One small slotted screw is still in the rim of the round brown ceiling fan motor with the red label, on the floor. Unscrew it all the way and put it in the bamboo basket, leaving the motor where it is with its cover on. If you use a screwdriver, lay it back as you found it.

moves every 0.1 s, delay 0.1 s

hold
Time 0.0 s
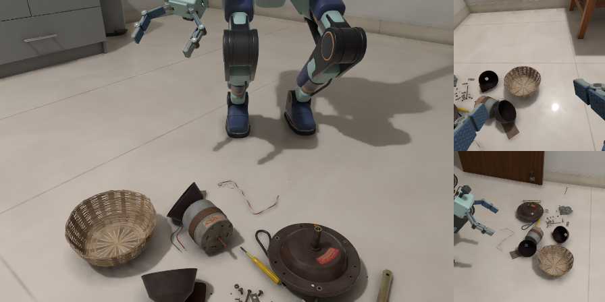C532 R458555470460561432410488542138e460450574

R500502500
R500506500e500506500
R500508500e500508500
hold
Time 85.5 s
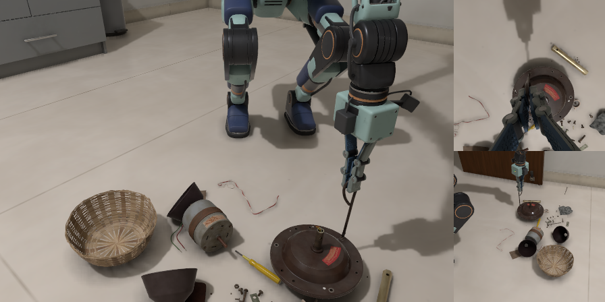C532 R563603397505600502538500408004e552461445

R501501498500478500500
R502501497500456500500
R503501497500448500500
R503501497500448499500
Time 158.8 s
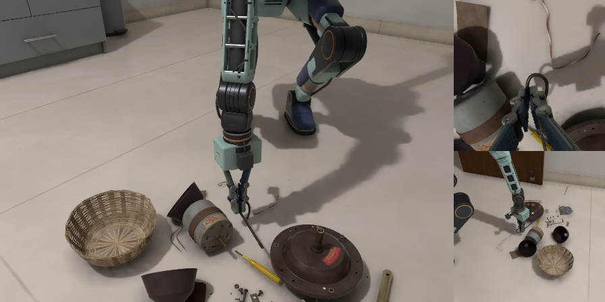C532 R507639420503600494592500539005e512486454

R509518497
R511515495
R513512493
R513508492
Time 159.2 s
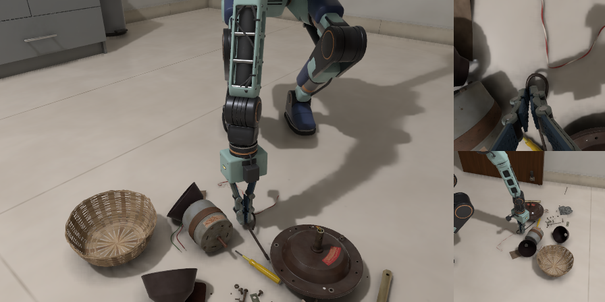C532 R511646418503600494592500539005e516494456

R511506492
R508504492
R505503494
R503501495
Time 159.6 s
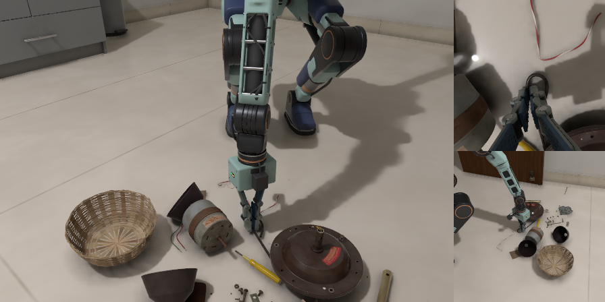C532 R516649415503600494592500539005e520499456

hold
hold
R500500500
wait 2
R501500498
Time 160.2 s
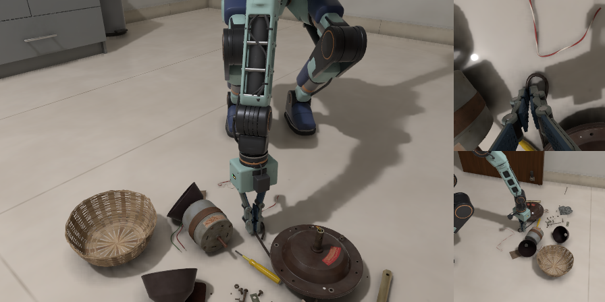C532 R516649414503600494592500539005e521500457

R502501495
R503501492
R504501489
R504501488
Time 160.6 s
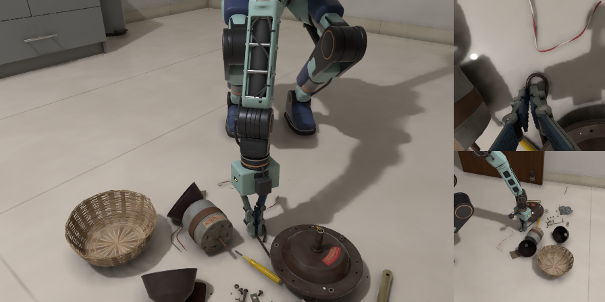C532 R517649412503600494592500539005e522502457

R505501488
R504501490499500500500
R503502493
R501502495
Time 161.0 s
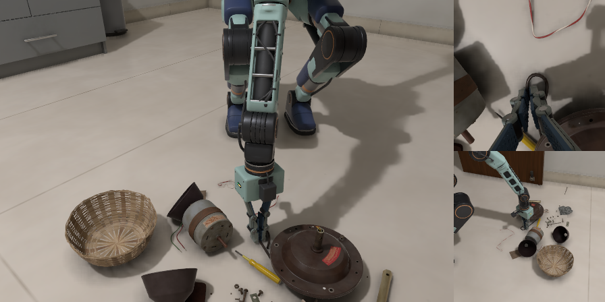C532 R519650407503600494592500539005e525506459

R501502498
hold
hold
R500500500500500500510
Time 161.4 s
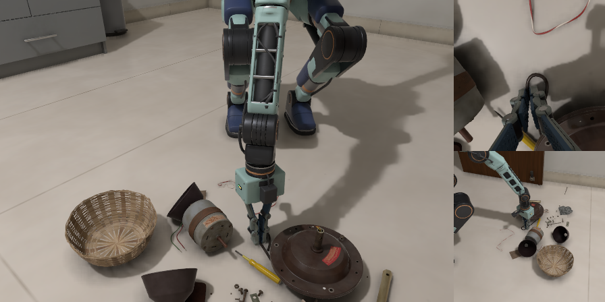C532 R519650406503600494592500539005e526508460

R500500500500500500507
R501500500
hold
hold
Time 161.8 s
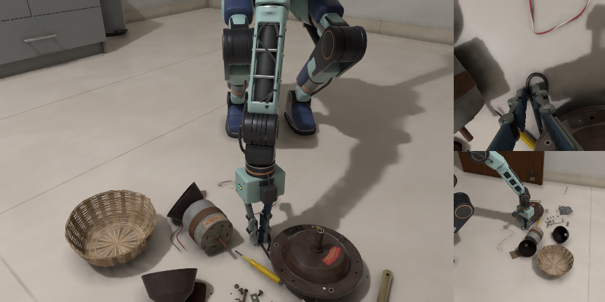C532 R519650406502600494592500539013e526508460

hold
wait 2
R500498500
R500495500
R500489500500502500500
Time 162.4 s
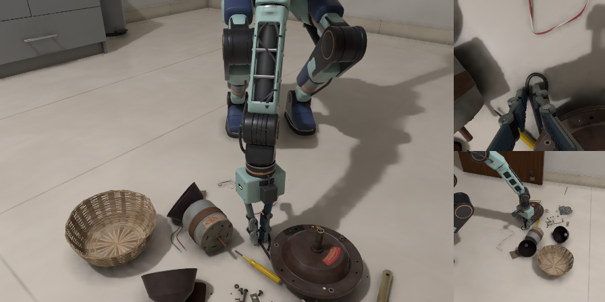C532 R519650406503600494592500539013e526507460

R502482501500504500500
R505474500500507500500
R508469501501510500500
R512470500502513500500
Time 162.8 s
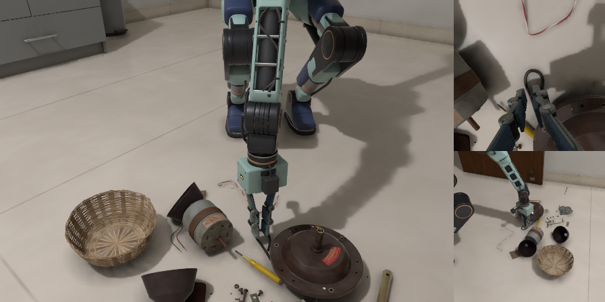C532 R520642406502600493594500533013e525496454

R515475499502515499507
R519483498501516499500
R521490497501517500500
R523493496502518500500e529494497
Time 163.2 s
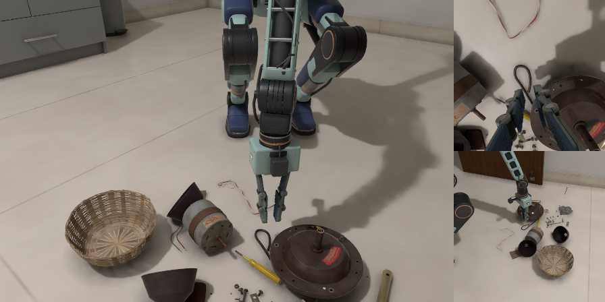C532 R527632406502600494599499512020e531482448

R522493496502518500500e528496498
R522493495501518500500e526496499
R522494496501517500500e524497500
R523496496501517499500e523500501
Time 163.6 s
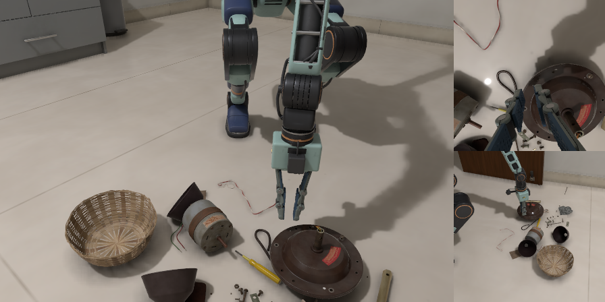C532 R536628404500600496599499484020e543480447

R523498495501518499500e523504502
R523502495501518500500e522508504
R523504494501517500500e521511506
R523506495501517500500
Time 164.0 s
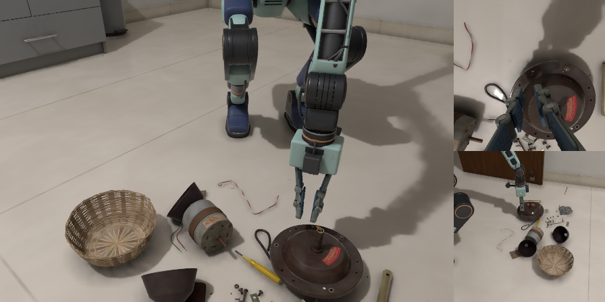C532 R546628402500600497591499459020e553482448

R524506494500518500500
R524507495500518500500
R523507494500517499500
R522507494501517499500
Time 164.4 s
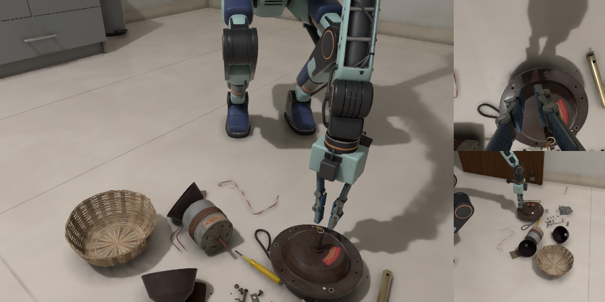C532 R557630400499600499577500436020e561488451

R521506495501515500500
R516504496500512500500
R510503498500508500500
hold
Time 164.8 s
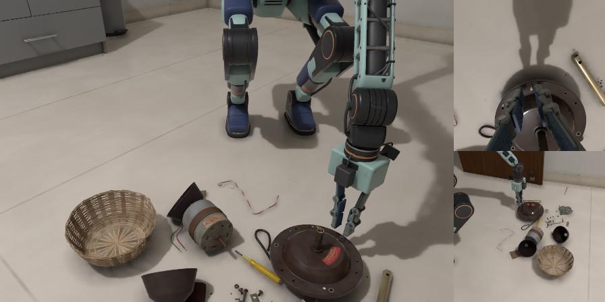C532 R565633398499600500561501421020e565496455

hold
R500500500
hold
R500501500
R500504500
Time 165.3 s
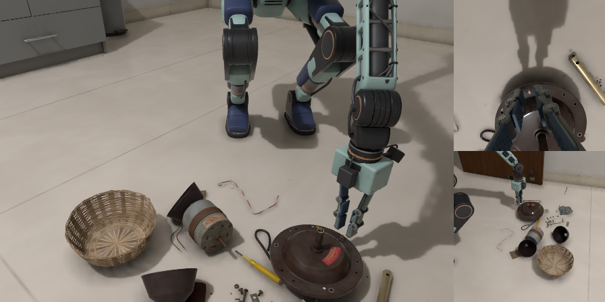C532 R566633398500600500558501419020e565497456

R499508501
R499511500
R499513500
R500510500
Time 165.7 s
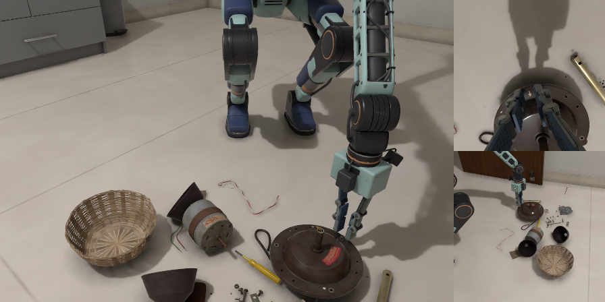C532 R566636398499600501558501419020e563502458

R500506500
hold
R500501501
hold
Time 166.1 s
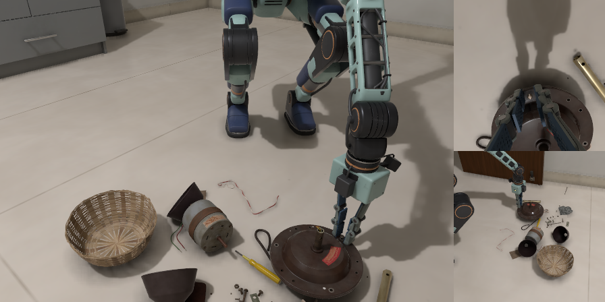C532 R566639398500600500558501419020e560507460

hold
R500501501500500500480
hold
hold
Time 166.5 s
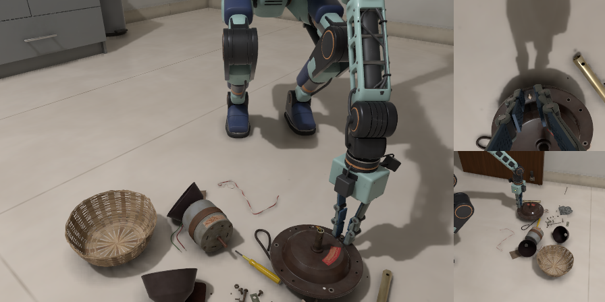C532 R566639398500600500558500419020e561506460

hold
hold
hold
hold
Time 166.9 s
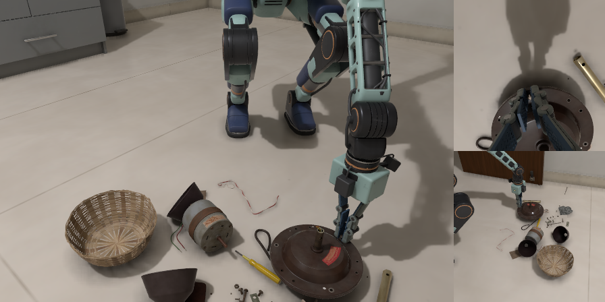C532 R566639398500600500558500419008e561506460

hold
R500499500
R499497500
R499494500
R499490500500500500500
R500487500
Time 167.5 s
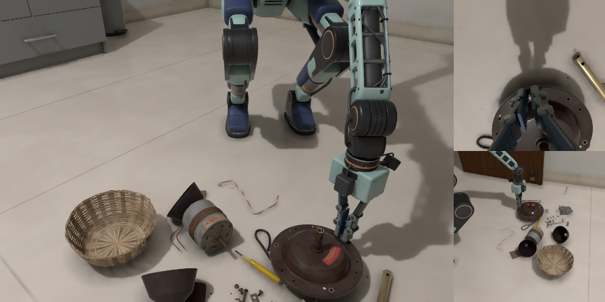C532 R566638398500600500558500419008e562504459

R501485499
R500487500
R501490500
R501495500
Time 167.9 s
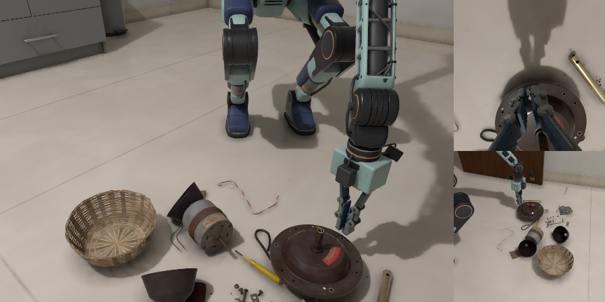C532 R566632398500600500558500419008e565495455

hold
hold
R497494500
R493487501499500501500
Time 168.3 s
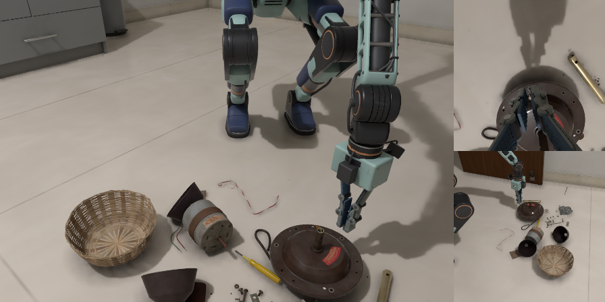C532 R566631398500600500558500419008e566493454

R489476501499499501500
R485469503499498502500
R478466504498498503500
R470469506498497504500
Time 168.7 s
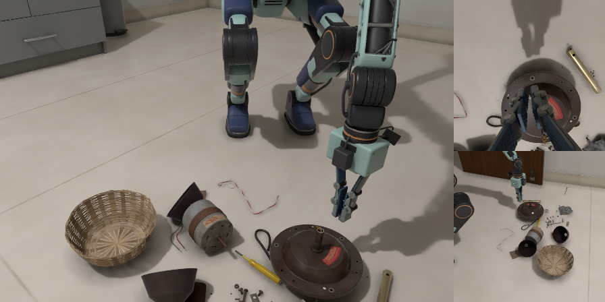C532 R562622399499600498560499420008e567480451

R462475507498497504500
R455481507498497504500
R450485507497497504500
R448487508497497504500
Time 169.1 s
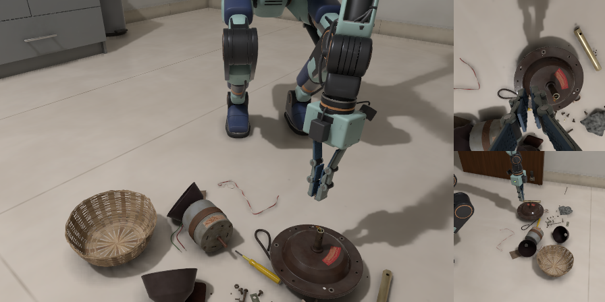C532 R546610401493600493563499423008e562464447

R447487508497496504500
R448487508496496504500
R448491509496497505500
R448495509497497505500
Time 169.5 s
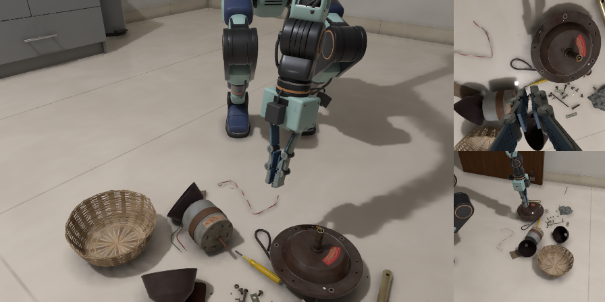C532 R523605405488598487568498426008e546455445

R446499510497496504500
R447502511496496504500
R447503511496497504500
R447504512496497504500
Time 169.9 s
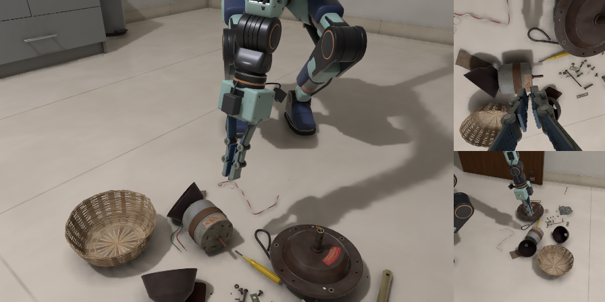C532 R500604409482597481572499430008e528453446

R446504511496496504500
R447505511496496504500
R449507510497497503500
R454512509497498503500
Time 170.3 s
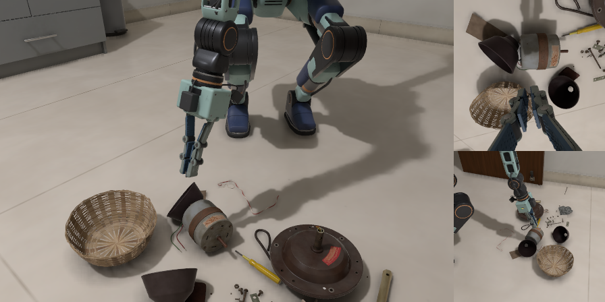C532 R477606414478594474575500434008e507455452

R457518508497498503500
R462523507497498502500
R468525505498498502500
R472525504
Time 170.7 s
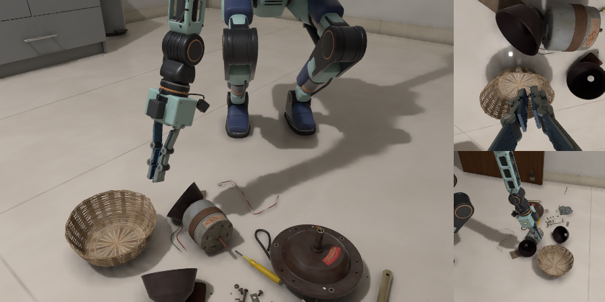C532 R458613417476592470577500437008e492465460

R479520503499499501500
R487512502
R494506501
hold
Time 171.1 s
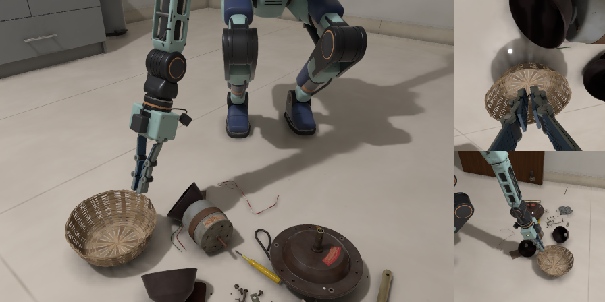C532 R449621418475592469578500438008e486475466

R500500500
hold
R500501500
R499505500499500501500
R497511499
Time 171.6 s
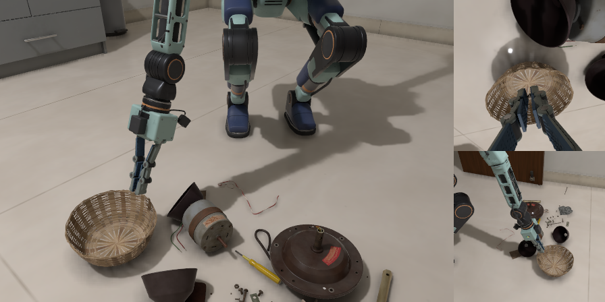C532 R448622418475591468578500438008e486476466

R495519498499501501500
R494525497498501501500
R494529496
R493529495499500501500
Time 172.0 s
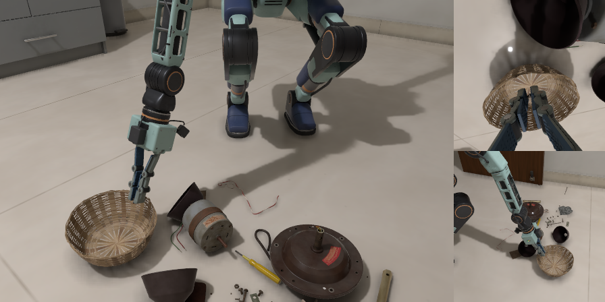C532 R447630417473591467578500437008e487485468

R494526495
R495523495499500501500
R496518495
R497513496
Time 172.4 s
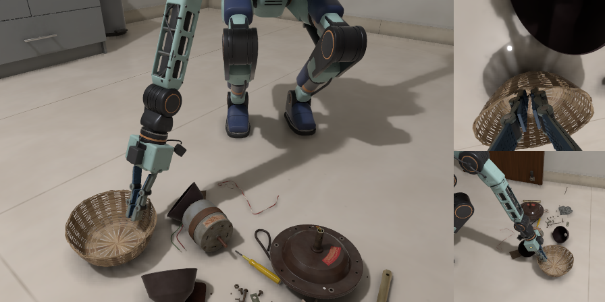C532 R444641415473590467578500437008e490502473

R498507498
R499504499
hold
hold
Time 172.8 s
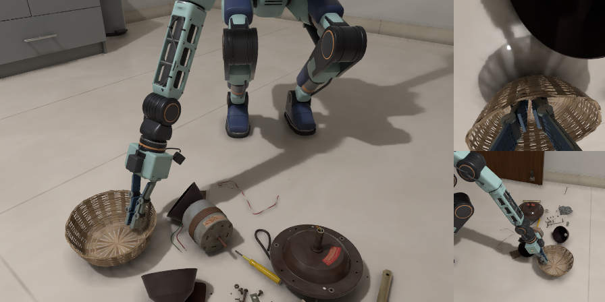C532 R443645414472590466578500437008e493509476

hold
R500500500500500500510
hold
hold
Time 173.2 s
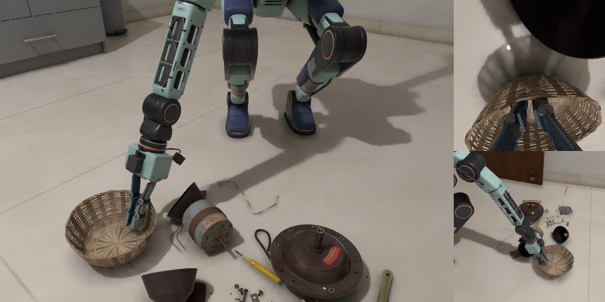C532 R443645414472590466578500437013e493510477

hold
hold
hold
hold
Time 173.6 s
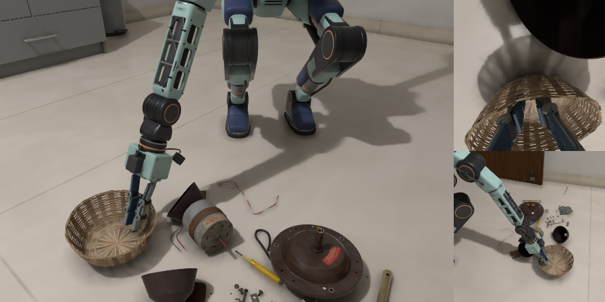C532 R443645414472590466578500437018e493510477

R501498501
R501494501
R502487502
R504480505500500500505
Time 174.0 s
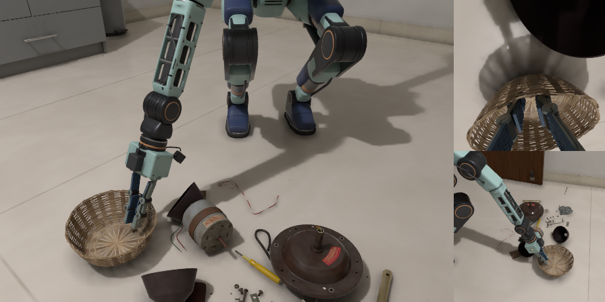C532 R443643414472590466578500437018e492507475

R505472507
R506465509500500500511
R507461509
R508459510501500499518
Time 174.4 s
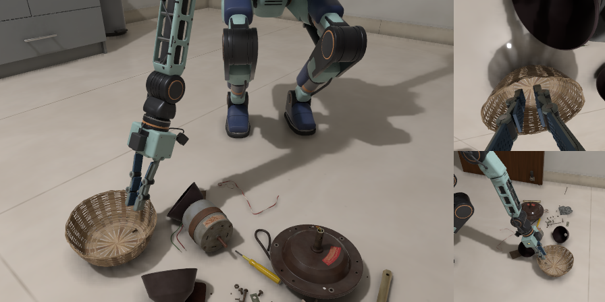C532 R446630418472589465578500437018e487489469

R508457510
R508457510501501499518
R508461510
R507465509500500500503
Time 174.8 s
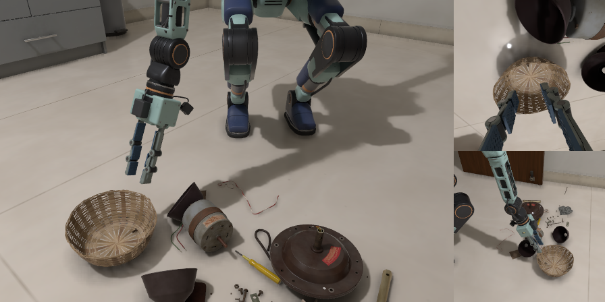C532 R450612422472590466577500437044e484467466

R505474506
R503483504
R502492502
hold
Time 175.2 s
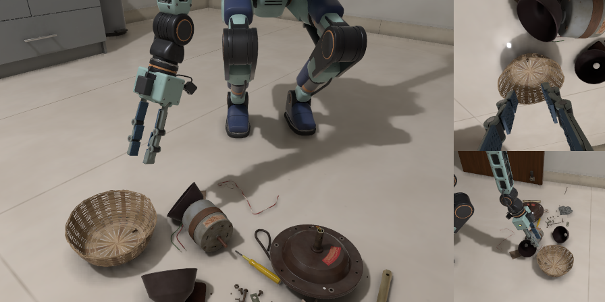C532 R452602425472590465578500437045e484454466

hold
hold
hold
hold
